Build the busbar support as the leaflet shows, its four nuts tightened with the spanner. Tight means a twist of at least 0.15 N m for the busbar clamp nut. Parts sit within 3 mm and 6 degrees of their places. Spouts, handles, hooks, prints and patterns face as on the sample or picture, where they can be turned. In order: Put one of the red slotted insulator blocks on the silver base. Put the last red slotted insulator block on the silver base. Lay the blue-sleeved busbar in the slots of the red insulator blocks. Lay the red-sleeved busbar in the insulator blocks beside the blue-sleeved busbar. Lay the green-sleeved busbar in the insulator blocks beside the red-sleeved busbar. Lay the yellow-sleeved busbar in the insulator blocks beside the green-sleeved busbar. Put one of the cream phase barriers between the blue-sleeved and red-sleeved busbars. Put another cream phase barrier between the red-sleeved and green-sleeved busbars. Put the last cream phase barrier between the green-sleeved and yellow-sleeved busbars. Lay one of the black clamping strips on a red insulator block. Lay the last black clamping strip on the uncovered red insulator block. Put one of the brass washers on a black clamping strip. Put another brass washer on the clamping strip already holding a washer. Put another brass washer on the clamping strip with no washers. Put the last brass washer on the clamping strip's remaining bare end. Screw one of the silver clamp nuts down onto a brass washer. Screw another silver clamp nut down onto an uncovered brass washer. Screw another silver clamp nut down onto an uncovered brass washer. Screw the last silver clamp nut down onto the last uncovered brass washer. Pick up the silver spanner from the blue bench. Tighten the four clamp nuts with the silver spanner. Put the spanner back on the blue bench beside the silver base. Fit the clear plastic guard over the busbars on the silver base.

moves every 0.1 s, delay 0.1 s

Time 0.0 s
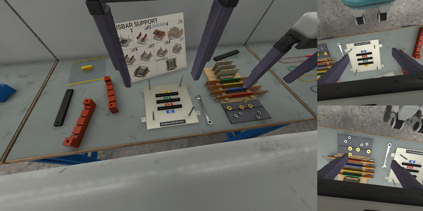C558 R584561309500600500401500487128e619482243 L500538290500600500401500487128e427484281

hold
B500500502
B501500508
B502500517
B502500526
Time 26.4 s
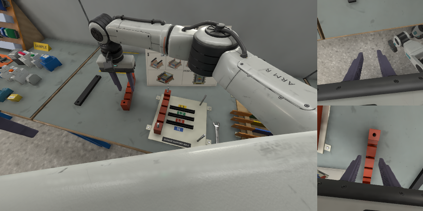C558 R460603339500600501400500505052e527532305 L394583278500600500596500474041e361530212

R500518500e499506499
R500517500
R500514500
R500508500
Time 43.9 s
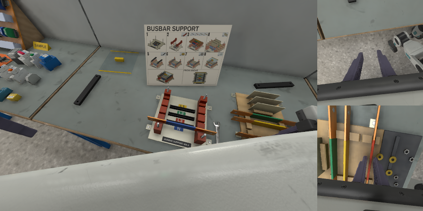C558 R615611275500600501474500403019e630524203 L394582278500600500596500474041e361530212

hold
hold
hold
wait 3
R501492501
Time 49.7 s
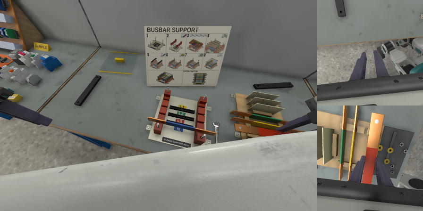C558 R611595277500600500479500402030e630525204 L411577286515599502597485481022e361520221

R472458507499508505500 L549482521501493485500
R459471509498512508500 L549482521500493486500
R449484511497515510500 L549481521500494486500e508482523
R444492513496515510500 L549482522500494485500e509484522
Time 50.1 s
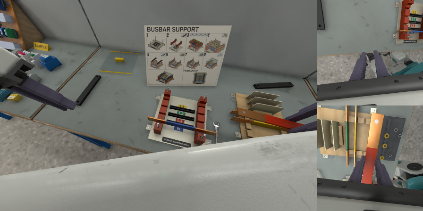C558 R599577279493600499468497405030e633525212 L433569295535594504593465492022e364512232

R442494513496515511500 L548481522499494485500e509488523
R442495513496516511500 L548481522499494485500e510490524
R443495513495516511500 L548481521499494485500e511492524
R443494513495515511500 L546481521499494486500e511494523
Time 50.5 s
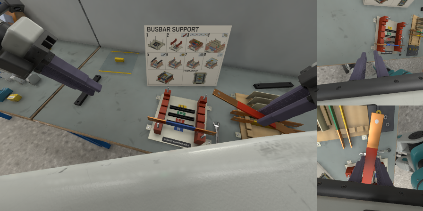C558 R575575285478598497447486416030e636526231 L455561304554584506584446500022e369505243

R442494513494515511500 L542483519499495487500e511496522
R442494513493515511500 L532487514499496489500e508499516
R442494513493515510500 L521491510499497492500
R442494513492515510500 L510495505
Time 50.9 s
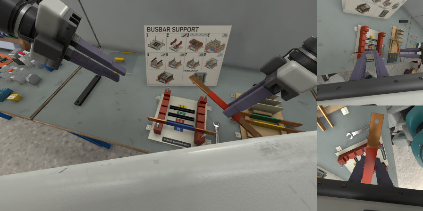C558 R550572291463593494433469433030e634528252 L473554311568573508573432508022e374503252

R443494514492515511500
R443494514491515511500
R443493513491514510500e476504540
R442493513491513510500e475503537
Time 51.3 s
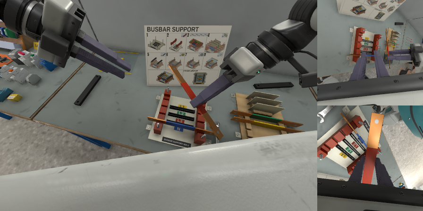C558 R528570296451587493426454451030e626531272 L475552313570571509570430509022e375503254

R443493514490514510500
R445493514489513510500
R448493513490512509500
R460495510493509507500
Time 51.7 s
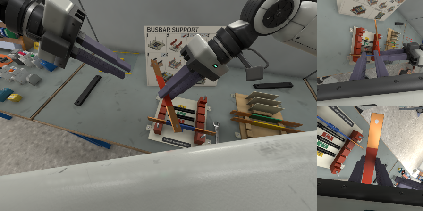C558 R501568302437577491426436478030e614533288 L475553313570571509570430509022e375503254

R474497506495506505500
R487498504
R496498502500501502500
hold
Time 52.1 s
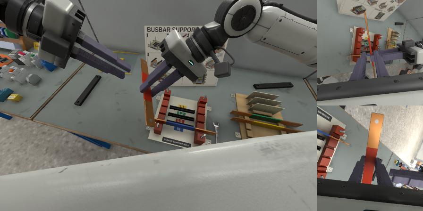C558 R488566305431571490429430491030e606535295 L475553313570571509570430509022e375503254

R500499500
L501501500
L504504500
L508508500
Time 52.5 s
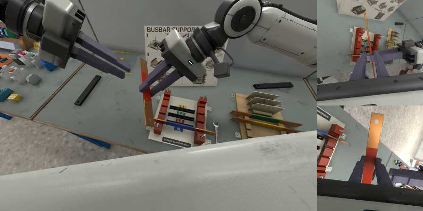C558 R488566305430571491430430491030e606535294 L475553313570571509570430509022e375503254

L511511501
L513513502
L513513502
L513513502
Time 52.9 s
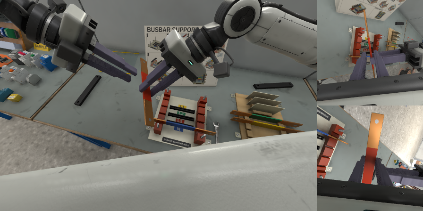C558 R488566305430571491430430491030e606535294 L480558313570571509570430509022e377503258

L513513502
L513513502
L512511501
L509509501
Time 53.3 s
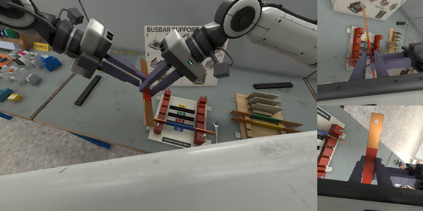C558 R488566305430571491430430491030e606535294 L486564314570571509570430509022e380504263

L505505500
hold
L500500500
L500500500500500500478
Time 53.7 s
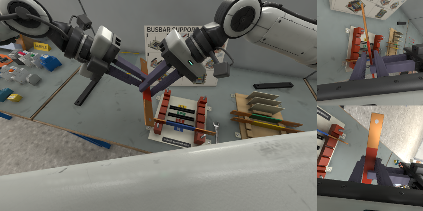C558 R488566305430571491430430491030e606535294 L488566314570571509570430509022e382504265

hold
hold
hold
hold
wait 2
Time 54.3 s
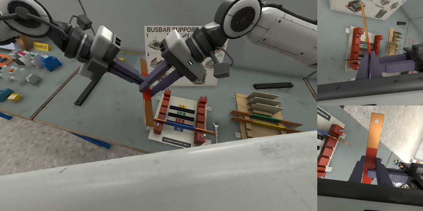C558 R488566305430571491430429491030e606536294 L488566314570571509570429509004e382504265

hold
R500500500500500500517
hold
hold
L500499500
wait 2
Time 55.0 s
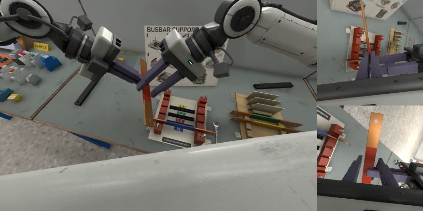C558 R488566305430571491430429491047e606536294 L488566314570571509571430509004e382504265

R502498500
R506494501
R511489501
R515485502
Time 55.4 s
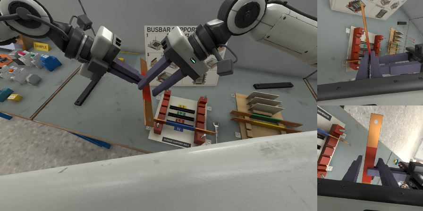C558 R489565305430571491430429491047e607535294 L488566314570571509571430509004e382504265

R518482502
R519481503
R516484502
R512488501e508492493
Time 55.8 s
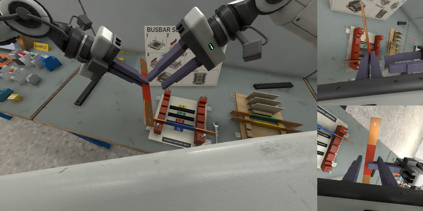C558 R498557307430571491430429491047e612532290 L488566314570571509571430509004e382504265

R507492501
hold
hold
R500500500
hold
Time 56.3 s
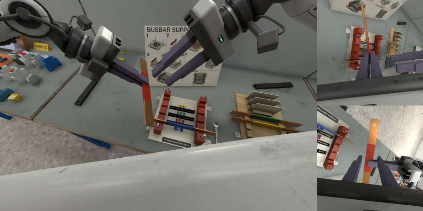C558 R500554307430571491430429491047e614530288 L488566314570571509571430509004e382504265

R505502500501500499500 L499500499500500501500
R512504501501500496500 L496501499499500504500
R523508502501500492500 L493503497498500509500
R537513502502500487500 L490505496498500513500
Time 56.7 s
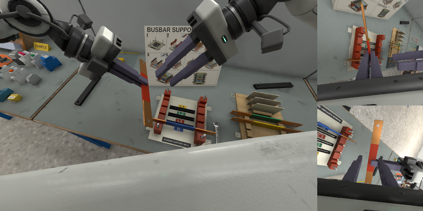C558 R503555307432573491428431491047e615530287 L488567314568573508573432509004e382503265

R546517502502500483500 L488506495498500516500
R549517503502500482500 L487506495498500517500e522473503
R550517504503500482500 L486506495498500517500
R551517503503500482500 L486505495497500517500
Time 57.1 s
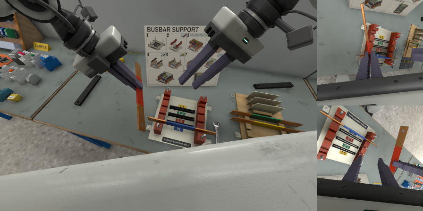C558 R524562308453588494413453489047e619528282 L482570312546589506588454511004e390492266

R551516502502500481500 L486505495497500517500
R551516503502500481500e507496490 L486505495498500517500
R550515503502500482500e507495489 L486504495498500517500
R549514502503500482500 L486504495498500517500
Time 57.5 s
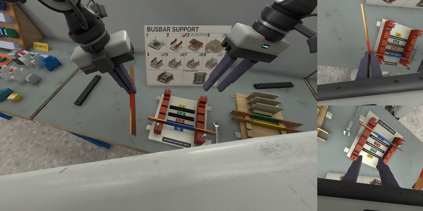C558 R547569309479598497403479488047e623526277 L475572310520598503597479512004e401483268

R541512502502500485500 L488503496498500514500
R529508502501500489500 L491502497498500510500
R516505501501500493500 L494500498499500506500
R506502500 L498499499500500503500
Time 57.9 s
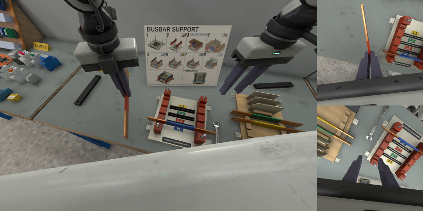C558 R563574310499600500401499488047e625526273 L471574308501600500599499513004e411478270

L500499499
hold
hold
R505500499 L500490500
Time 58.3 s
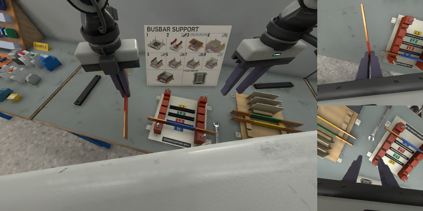C558 R564574310500600500401500488047e626526272 L470574308499600501599501513004e412478270

R513500496 L502481499499502500500
R525500492 L511475498500510500500
R535500490 L521477497500520500500
R539500489 L534496496500533500500
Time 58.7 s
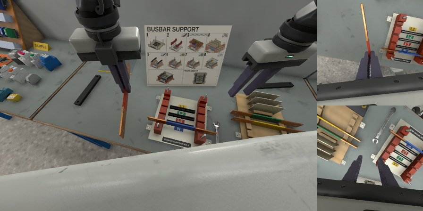C558 R570574308500600500401500488047e629527266 L472567308500600500600500506004e413477269

R538500489 L545517494499543500500e529514525
R528500492 L548528493499547500500e534519528
R517500495 L549529493500548499500e535523527
R508500498 L549529494500547498500e536526524
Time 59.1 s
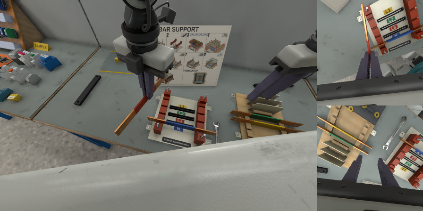C558 R586574304499600500401500488047e634527250 L493574305499600500580501440004e424482279

L548529494500547499500e539528521
L548529493500548499500e541529517
L548529493500547499500
L544530494500543500500
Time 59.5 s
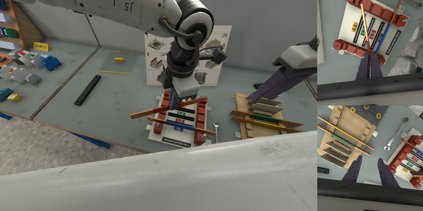C558 R587574303500600500401500488047e635527249 L514587301500600500518500402004e442494288

L537531495500536500500
L522527497500521499500e519529506
L507520500500507499500e504523506
L500510501e498513504
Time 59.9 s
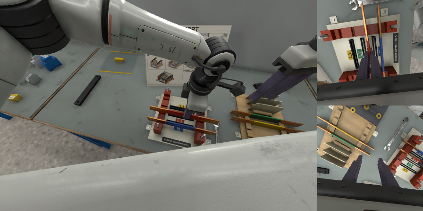C558 R587574303500600500401500488047e634527249 L528600299500600499474499403004e457508291

R500500499
hold
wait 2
L499500501
L498501501
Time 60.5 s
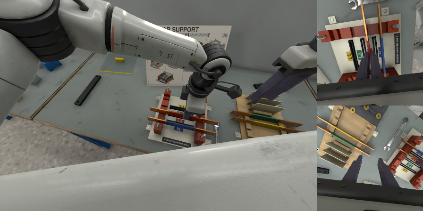C558 R587574303500600500401500488047e635527248 L528602300500600499474499403004e456512292

L499502500
L500503500
L500504500
L500505500
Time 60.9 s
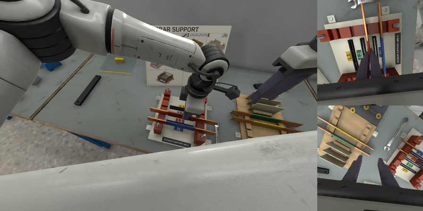C558 R587574303500600500401500488047e635527249 L527604300500600499474499403004e456513292

L500505500
L500504500
L499504499500501500511
hold
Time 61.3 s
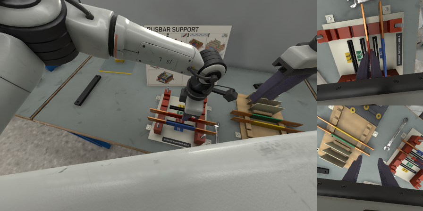C558 R587574303500600500401500488047e635527249 L527606300500600499474500403004e457514293

hold
L500500499500500501500
hold
hold
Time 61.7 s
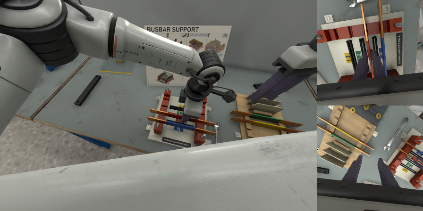C558 R587574303500600500401500488047e635527249 L527607300500600500473500404015e457514293

hold
hold
R505503500500495500469 L500492500
R512508500500488500500 L499484500
R522514499500478500500 L494476499
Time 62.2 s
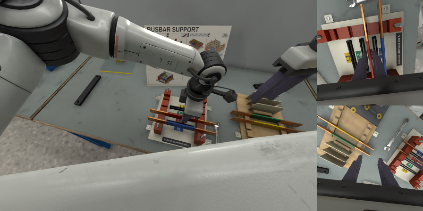C558 R588575303500600500401500484047e635527248 L527605300500600500473500404015e457514292

R531520498500468500500 L485472498
R536524498500462500500 L467475495
R539525498500458500500e502501473 L452481492
R541526498501457500500e500502476 L445486490e446481494
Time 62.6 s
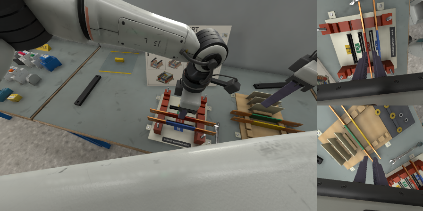C558 R600583302499600500418499443016e636527237 L519594299500600500473500404015e447506292

R540527499501458499500 L443490490
R532531499501467499500 L442493490
R521534499500477499500 L441496490
R510528499500488499500 L441497490
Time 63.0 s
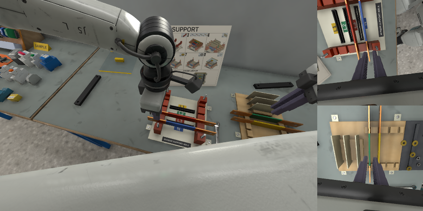C558 R617596302499600500463500407016e636527229 L495589295500600500473500404015e422500289

R503518500 L441497490e444497473
R500508500501499500500 L441497489
R500502500 L441496489
L441497490
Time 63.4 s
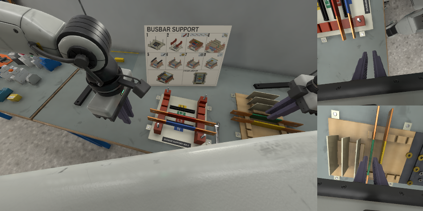C558 R620605301500600500474500403016e636527229 L469587290501600500473500404015e397499277

L441497490e452511452
L441497490e456514447
R500500500 L442496490e462519445
L441496490e467524442
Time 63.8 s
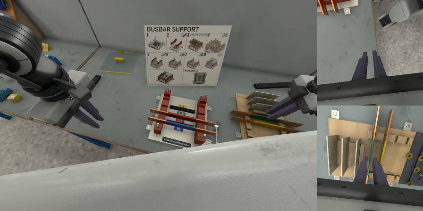C558 R620605301500600500474500403016e636527228 L443586286501600500473500404015e375505256

L441497490e474527442
L441497490500500501500e482531444
L441497490e489531448
L444497491
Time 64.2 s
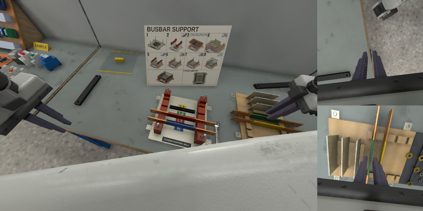C558 R620605301500600500474500403016e636527228 L417584282501600501473501404015e363517229

L450497491
L462498493
L475499496
L488500499
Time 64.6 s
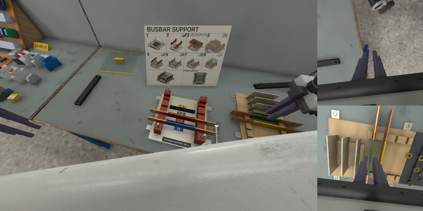C558 R620605301500600500474500403016e636527228 L397582279501600501473501404015e361529213

hold
L499500500
hold
hold
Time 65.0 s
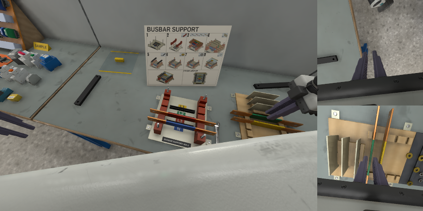C558 R620605301500600500474500403016e636527228 L394582278500600500473500404015e361529212

R500504500
R500508500
R500511500
R500512500
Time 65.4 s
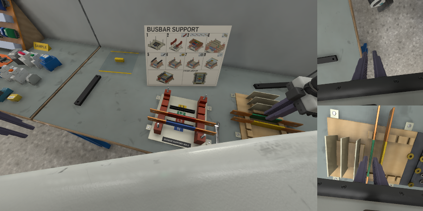C558 R620607301500600500474500403016e636527229 L393582278500600500473500404015e361529212

R499511500
R499509500
hold
R501501500
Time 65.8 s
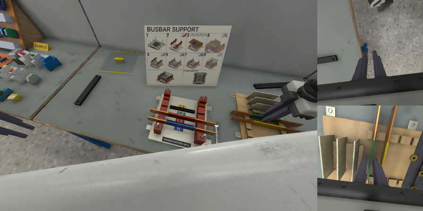C558 R619612301500600500474500403016e636527230 L393582278500600500473500404015e361529212

R501500500500500500484
hold
hold
hold
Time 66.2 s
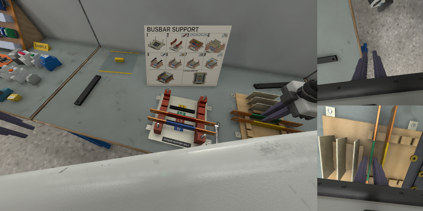C558 R620612301500600500474500403016e636527230 L393582278500600500473500404015e361529212

hold
hold
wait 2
R500492501
R499483501
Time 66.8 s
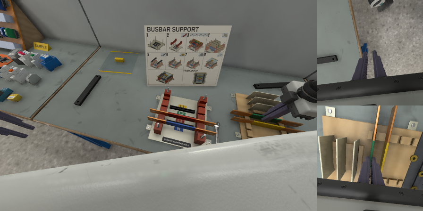C558 R620611301500600500474500403005e636527230 L393582278500600500473500404015e361529212

R493470501
R484463501e500503501
R467470503e500505511
R451483505
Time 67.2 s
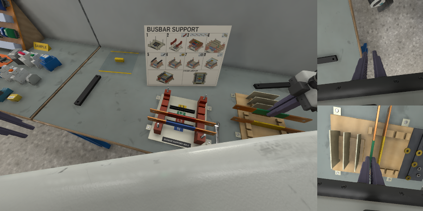C558 R615599302500600500474500404005e636527229 L393582278500600500473500404015e361529212

R443492505
R442495505
R442498505
R442500505
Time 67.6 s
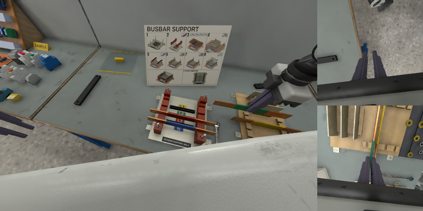C558 R590595304501600500474500403005e635528242 L393582278500600500473500404015e361529212

R442502505
R443502505e481503553
R443502505e475503553
R443502506e469503553
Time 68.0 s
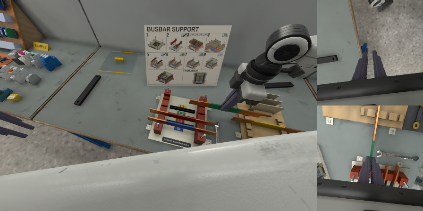C558 R564597307501600500474500403005e629531265 L393582278500600500473500404015e361529212

R442503505e464504551
R443503505e460504547
R446502505e458504541
R451503505e461504533
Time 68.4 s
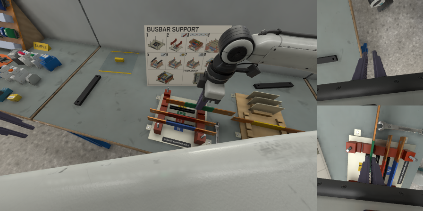C558 R539599309500600500474500403005e614533288 L393582278500600500473500404015e361529212

R467506503
R484508501
R495505500
hold
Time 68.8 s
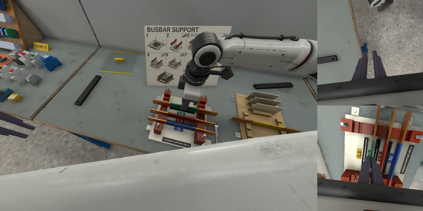C558 R526602311500600500474500403005e601535298 L393583278500600500473500404015e361529212

hold
R500499500
R500501500
R500502500
R500503500
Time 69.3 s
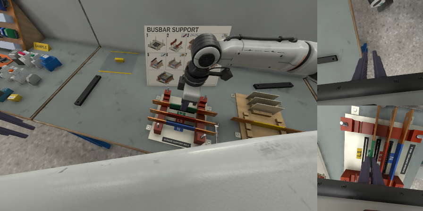C558 R526603311500600500474500403005e601536299 L393583278500600500473500404015e361529212

R500504500
R500504500
R500504500
R500504500
